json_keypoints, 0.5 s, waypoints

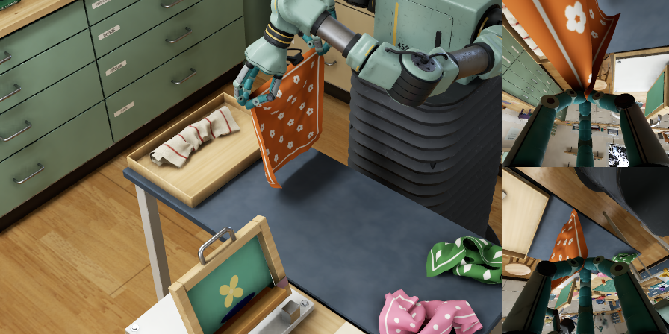R 324 -130 288, 19 32 -93, -12 95 30, 0, tips 0 -9 144, 5 2 143, -6 4 144. L 578 -131 287, 46 -21 -86, -23 91 -34, 0, tips 0 10 144, 5 -3 143, -5 -3 142. Base. Camera 1555 852 1324, -53 -53 -66, -68 73 -5
{"right": {"points": [301.0, -168.4, 399.4, 325.2, -139.5, 285.1, 322.9, -120.6, 291.1], "thumb": [0.0, -9.4, 144.4], "index": [5.3, 2.3, 143.4], "middle": [-5.5, 3.7, 143.7]}, "left": {"points": [523.4, -106.2, 391.1, 576.0, -122.2, 284.0, 580.5, -140.5, 290.8], "thumb": [0.0, 9.7, 144.3], "index": [5.4, -3.3, 142.7], "middle": [-5.1, -3.5, 142.3]}, "base": [0.0, 0.0, 0.000]}

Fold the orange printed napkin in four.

{"right": {"points": [298.6, -158.5, 370.0, 322.4, -128.4, 255.8, 320.2, -109.6, 262.1], "thumb": [0.0, 2.6, 137.8], "index": [-8.5, -5.3, 133.3], "middle": [9.3, -5.3, 133.0]}, "left": {"points": [520.3, -94.1, 362.6, 572.0, -110.2, 255.0, 576.5, -128.4, 261.8], "thumb": [0.0, -1.2, 138.2], "index": [-7.6, 4.5, 133.7], "middle": [6.7, 3.4, 134.3]}, "base": [0.2, 0.0, 0.000]}
